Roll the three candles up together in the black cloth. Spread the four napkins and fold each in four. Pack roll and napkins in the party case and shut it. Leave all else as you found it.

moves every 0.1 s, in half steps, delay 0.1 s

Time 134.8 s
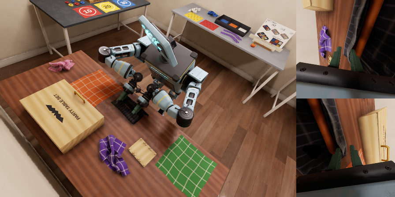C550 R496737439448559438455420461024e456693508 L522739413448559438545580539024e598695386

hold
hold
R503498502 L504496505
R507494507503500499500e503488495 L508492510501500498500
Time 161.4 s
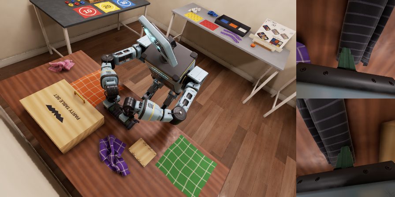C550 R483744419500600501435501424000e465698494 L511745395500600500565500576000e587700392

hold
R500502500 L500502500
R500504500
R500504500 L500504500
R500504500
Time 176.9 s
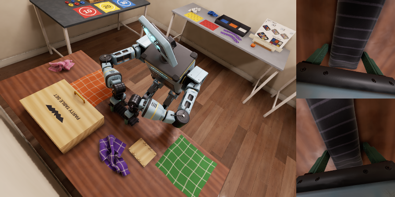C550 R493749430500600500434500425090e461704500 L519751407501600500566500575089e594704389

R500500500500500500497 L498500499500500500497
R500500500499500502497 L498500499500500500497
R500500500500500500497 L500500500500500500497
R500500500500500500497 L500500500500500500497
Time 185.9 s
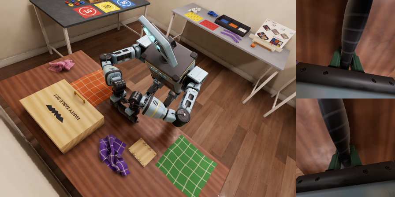C550 R493741430500600500434500425023e461700499 L519743407500600499566500575023e593701389

R501478503 L502478504
R502476501 L501478503
R502476501e498478499 L502478501e500480500
R502478501e497472501 L502478501e501472498
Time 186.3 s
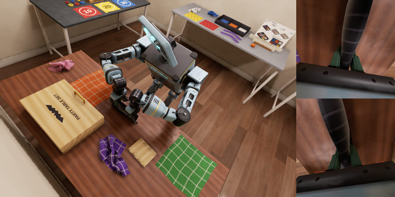C550 R493736431500600500434500425023e461697499 L520738407500600499566500575023e593697389

R502478501e498472503 L502476504e501472498
R502478501e499476502 L502478504e500476500
R502476501e499480502 L502478501e500480500
R502478501e500486500 L502478501e500486500
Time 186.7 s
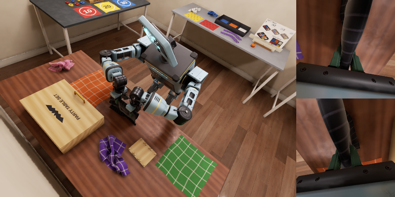C550 R493731431500600500434500425023e461691499 L520733408500600499566501575023e593692388

R502478501e500482500 L501478503e499488502
R502478501e502476501 L501478503e500486500
R502482501e501476503 L502480504e500484500
R500484500e501478503 L502484501e503484499
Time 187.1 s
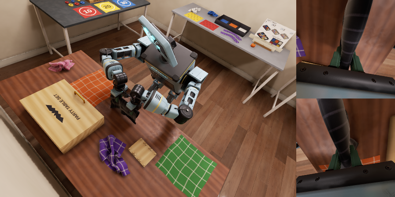C550 R494727431500600500434500425023e461688500 L520729408500600499566501575023e593690388

R500488500 L502488501e499480502
R500492500 L502492501e499480502
R500496500500502500500 Le503490499
L500498500
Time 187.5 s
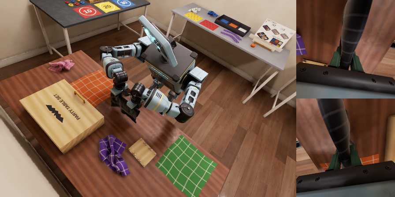C550 R494725431500600500435500424023e461685500 L521726408500600499566500575023e594686389

hold
hold
hold
hold
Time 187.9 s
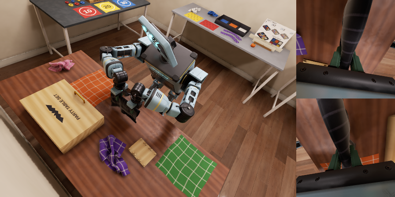C550 R494724431500600500434500425023e461685500 L521726408500600499566500575023e594685389

hold
hold
hold
R497502498 L498502499
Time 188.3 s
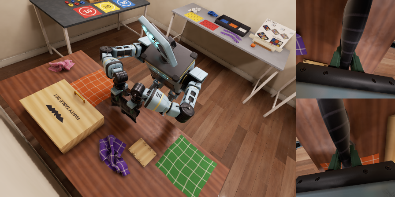C550 R494724431500600500434500425023e461685500 L521726408500600499566500575023e594685389

R496504495 L495504497
R491506492 L493506493
R489508488 L491508489
R485512483 L487512484
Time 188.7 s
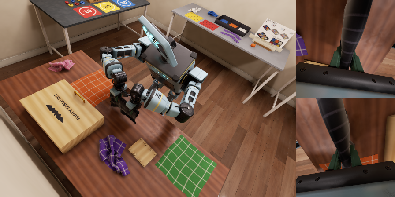C550 R492726430500600501434500425023e461686499 L519727406500600499566500575023e593686389

R484514482 L484512482
R482514480 L484514482
R482514480 L484514482
R482514480 L484514482
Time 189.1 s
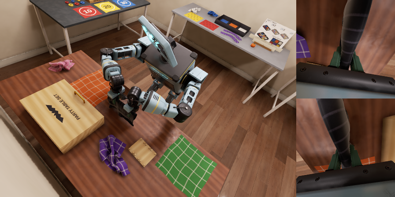C550 R489729426500600501434501425023e463687497 L515731402500600499566500575023e590688390

R482514480 L484514482
R484516482 L485516480
R484516482 L485516480
R482516480 L485516483
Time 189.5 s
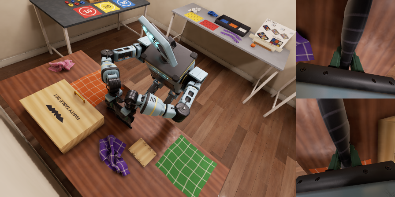C550 R486732422501600501434501425023e464689495 L512734399500600500566500575023e589689391

R482516480 L485516483
R484518482 L485518483
R485518483499502502500 L485518483e488502507
R485518483 L485518483e488500507
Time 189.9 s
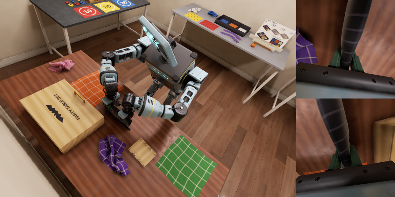C550 R482736417500600501434501425023e466691492 L509738394500600500566500575023e585691392

R485518483 L487518484
R485520483 L487520484
R485520483e511502488 L487520484
R486520485 L488522485
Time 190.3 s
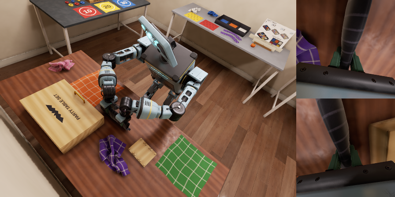C550 R479740414500600501434501425023e468693491 L506742391500600500566500575023e583692394

R486520485 L487520487
R487520487 L489520488
R489516488 L493516488
R493516493 L496512492
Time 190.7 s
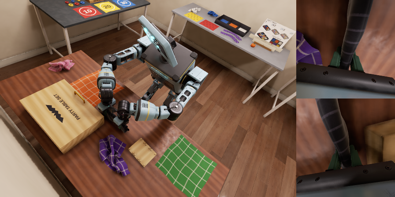C550 R477744411501600500434501425023e470694488 L503746388500600500566500575023e580694396

R493516496 L495510494
L496510495
R497518498
hold
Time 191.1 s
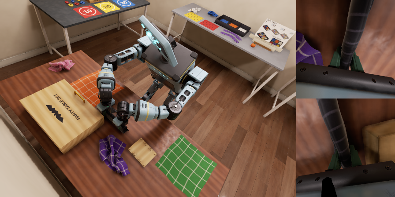C550 R476744411501600500434501425023e471694487 L503747388500600500566500575023e579695396

hold
hold
hold
R499516497498502503500 L499506497499500502500
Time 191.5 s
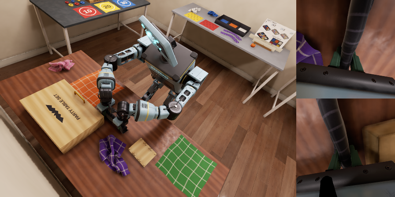C550 R476744411501600500434501425023e471694487 L503747388500600500566500575023e579695396

R499514497495502504500 L501506498495500504500
R500512500493500507500 L501506498491500506500
R502510501489500509500 L501504498490500508500
R502508501485502512500 L503504499488500511500
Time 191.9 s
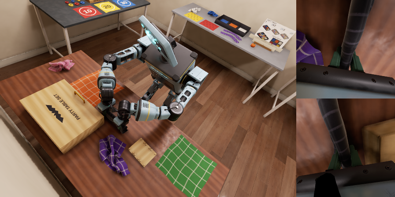C550 R476743411496600495435494425023e468694490 L503747388496600495566507575023e582695394

R503508502484502513500 L502502501484502513500
R503508502483502515500 L502502501484502513500
R503510502483500515500 L502504501484500513500
R503510502483500515500 L503504502483500515500
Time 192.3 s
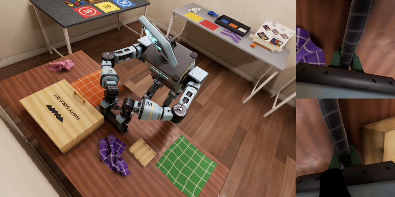C550 R477743411487598485436480426023e465693494 L503747388487598484565521573023e587695392

R503512502481500514500e484500520 L503504502483500515500
R503514502482500512500e484500523 L502504501484500513500
R503516502484502513500 L502504501484500513500
R502518501485502512500 L500506500485502512500
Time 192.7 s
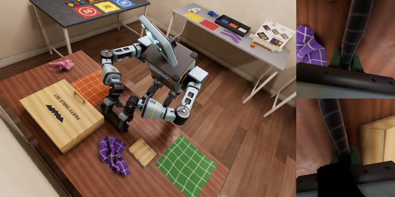C550 R477742412475592471439462430023e461692499 L504746389475592470561539569023e593695389

R502518501486500510500 L500506500489502509500
R499516502491500506500 L500504500493500507500e508494496
R498516499495500504500 L500504500495500504500
R498512499
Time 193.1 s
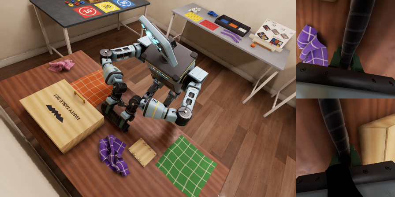C550 R478744413470589465441454433023e460693501 L504747389470589465558546567023e595695388

hold
hold
hold
R502502504500500500539 L503500502500500500539
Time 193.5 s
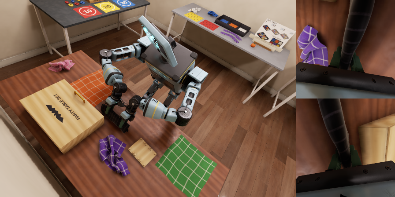C550 R478744412470588464442453433023e460694501 L504747389470588464558547566023e595695388

R507500507 L507498507
R511496512 L511494512
R515492517 L513490516
R516490518 L515488517
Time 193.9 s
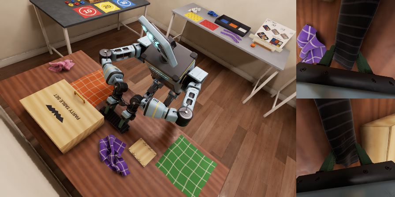C550 R480743415469588464442453434062e459694502 L506746391470588464558547566062e596694387

R515488517 L513488516
R513486516 L513486516
R513484516 L513484516
R513482513 L513482513
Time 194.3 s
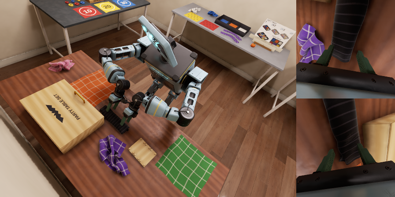C550 R482740418469588464442453434062e458693504 L509743394470588464558547566062e597693387

R511482512e498486503 L511482512
R510482510e501480503 L508480510
R507478507e501482503 L506478509
R505476506 L504474505
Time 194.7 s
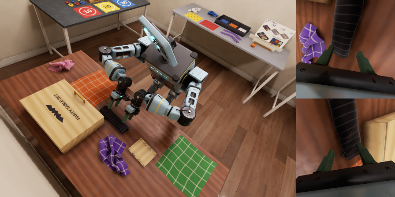C550 R485736421469588464442453434062e458690504 L511738397469588464558547566062e599691386

R504478505 L505478503
R503474502 L502474504
R503476502 L504476505
R502480504 L502482504
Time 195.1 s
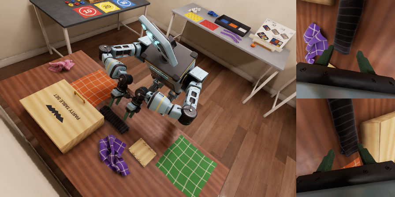C550 R486731422469588464442453433062e458687505 L512733398470588464558547566062e599688386

R501486503 L502488501
R500494500 L502494501
hold
hold
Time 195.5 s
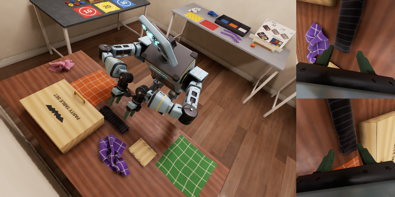C550 R486728422469588464442453433062e458685505 L512731398470588464558547566062e599686386

R500500500
R500500500500500500460 L500500500500500500460
R498502499501500498460 L497500498501500498460
R496504495503500495460 L496502495502500497460
R491506492506500495460 L493506493506500495460
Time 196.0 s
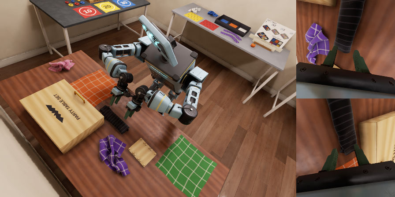C550 R485729422470589465442454433037e458685505 L512731398470589465559546567035e599686386

R489508488508500491470 L489508488510500492472
R487510484511500491500 L486510485511500491500
R484512482512500489500 L485510483512500489500
R482512480513500487500 L485510483515498488500
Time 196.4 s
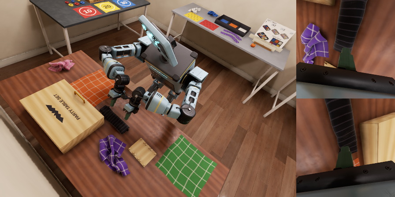C550 R482731418477594473439465430000e460687502 L509733395477593472562536570000e595687388

R481512482515500488500 L485510483515498488500
R482512483514500490500 L485512483513500487500
R484512482512500489500 L485510480512500489500
R484512482513500487500 L484510482514500490500
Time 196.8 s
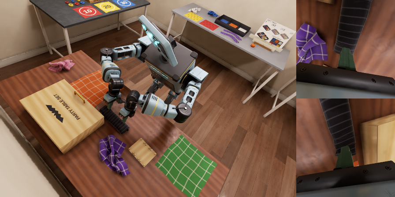C550 R479734414486598483436478426000e463688497 L506735391486597483564522574000e590689390

R484512482513500487500 L485510483515500488500
R484514484512498489500 L487512484513500487500
R486516485514500490500 L487514484512498489500
R489518488513500492500 L489520488511498491500
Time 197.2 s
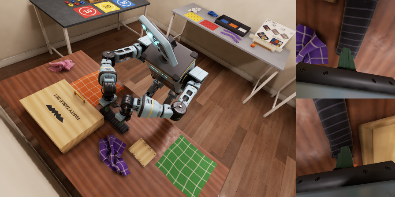C550 R476736411494600492435490424000e466690493 L503738388494600492565510575000e584690393

R492522490510500492500 L494522491510500492500
R493524496506500495500 L496522495507500493500
R497522498505500496500 L497520498503500495500
R498516499 L498516499501500498500
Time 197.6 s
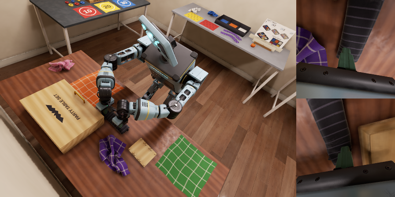C550 R474742409500600500435500424000e471692487 L502743386500600499565500576000e578692397

R501510498 L500512500
R500504500
L500502500500500500500
hold
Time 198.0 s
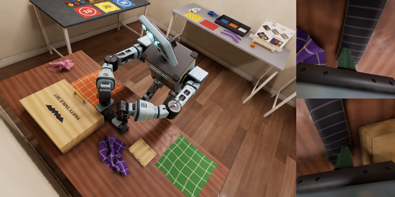C550 R474743409500600500435500424000e472693487 L502744386500600500565500576000e578693397

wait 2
R500502500
R500504500 L500502500
R500504500 L500504500
R500504500 L500504500
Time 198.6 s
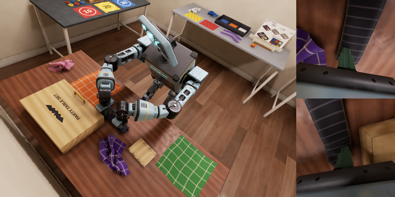C550 R474743409500600500435500424000e472693487 L502745386500600500565500576000e578694397

L500504500
R500504500 L500504500
R505504506 L505504506
R511504512 L511504512
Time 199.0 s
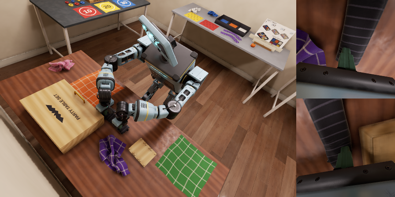C550 R474744409500600500435500424000e472693487 L502745386500600500565500576000e578694397

R513504516 L513504513
R513504516 L513504513
R513504513501500498500 L513504513
R513504513 L513504513
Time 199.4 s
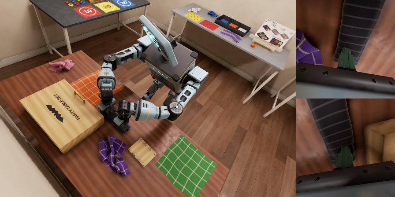C550 R477743412500600500435500424000e469694489 L504745389500600499565500576000e581694395

R513504516 L512506515
R513504516 L513504516
R514504515 L514504515
R513502513 L513504513
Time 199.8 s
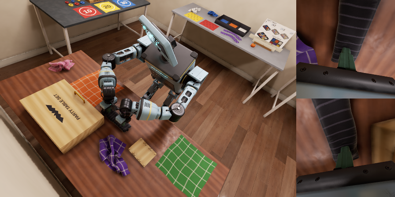C550 R479744415500600500435500424000e467695492 L507745392500600499565501576000e584695393

R512502515 L512504515
R513504516 L512504515
R514502515 L514502515
R514502515 L514502515
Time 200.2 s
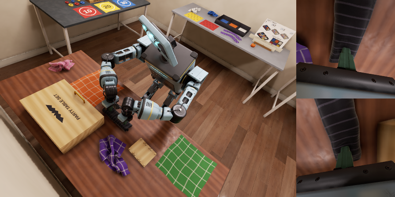C550 R483744419500600500435500424000e465695494 L510745396500600499565501576000e587696392

R513502513 L513504513
R512502515 L513504513
R512504515 L513504513
R513502513 L513504516
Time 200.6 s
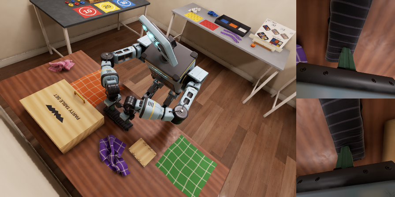C550 R485744422500600500435500424000e463696497 L513745399500600499565501576000e589696390

R513502513 L513504516
R513504513 L513504513
R508504510 L507502507
hold
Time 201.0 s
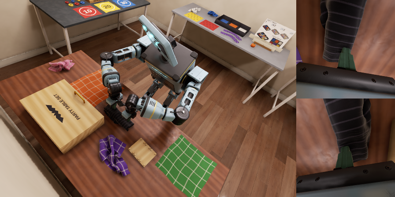C550 R488744425500600500435500424000e462696498 L515745402500600499565501576000e591697390

hold
hold
hold
R498498499 L500498500
R498492499 L498492499
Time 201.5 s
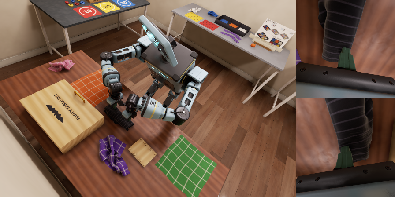C550 R488744425500600500435500424000e462697498 L515745402500600499565500576000e591697390

R495486494 L495486494
R491484489 L491486489
R485490483 L485490483
R481498478 L483496479
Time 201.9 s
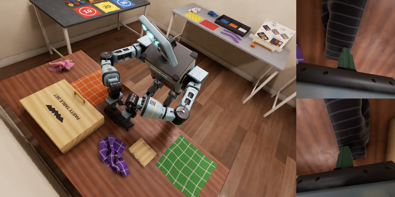C550 R486741424500600500435500424000e463695497 L514743400500600500565500576000e590695390

R480500477 L481498478
R481500478 L481500478
R485502480 L482504480500500500500
R487508484 L486508485
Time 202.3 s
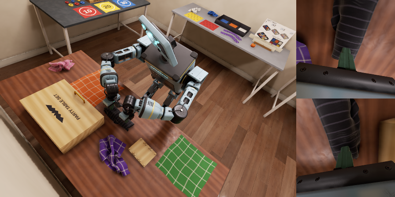C550 R482741419501600500435501424000e465695494 L510743396500600500565500576000e586695392

R491512492 L492512490
R495512497 L496512495
R498508499 L500508500
hold
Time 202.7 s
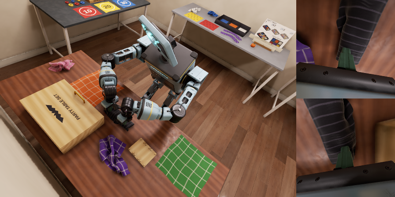C550 R481743417500600500435501424000e466696493 L508745394500600500565500576000e585696393

L500500500
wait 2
L500502500
R500502500
L500504500
R502504501 L502504501
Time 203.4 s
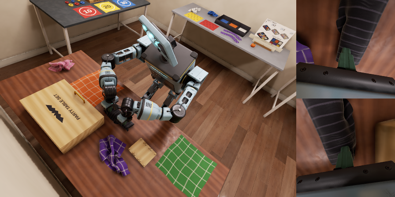C550 R481744417500600500435500424000e466696493 L508745394500600500565500576000e585696393

R505504506 L505504506
R511504512 L509504511
R513504513 L512504515
R514504515 L512504515
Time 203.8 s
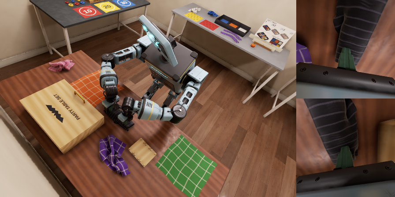C550 R483744419500600500435500424000e465696494 L510745396500600500565500576000e587697392

R513504516 L513504513503500499500
R513504516 L514504515
R513504516 L513504516
R513504516 L513504516
